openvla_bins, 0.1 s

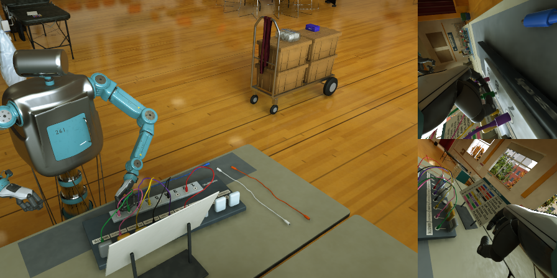R -644 270 1358, 35 84 40, 89 -17 -42, 9, tips 17 30 106, 18 64 108, 7 43 74. L -373 332 1699, 45 85 -28, 84 -29 46, 2, tips 17 -34 106, 21 -57 109, 7 -45 62. Base. Camera 1244, 0 -85 -53

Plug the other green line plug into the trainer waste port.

128 128 128 128 128 128 25 128 128 128 128 128 128 128 128 128 128 128 127 128 128 128 0 128 128 128 128 128 129 128 128 128 128 128 128
